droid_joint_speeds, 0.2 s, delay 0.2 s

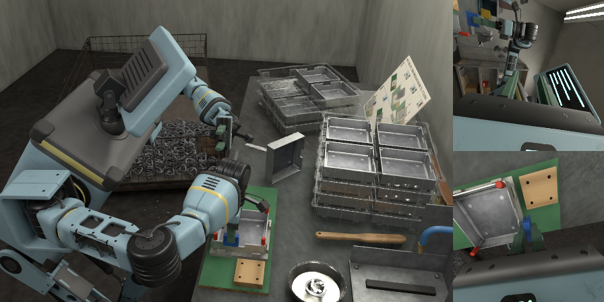R joints 133 27 -90 102 -82 93 -108, 500 -90 112, -1 -1 -100, 5 -100 1, 13. L joints -49 101 68 125 28 52 -36, 408 181 244, 4 -95 31, -3 31 95, 40. Torso joints 274. Base. Camera 662 -1001 989, -16 82 -54, 98 19 0

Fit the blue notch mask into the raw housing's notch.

[-0.03, -0.09, -0.02, -0.10, -0.04, -0.02, -0.01, 1.00, 0.00, 0.00, 0.00, -0.01, 0.00, 0.01, 0.00, 0.64, 0.000, 0.000, 0.000, 0.00]
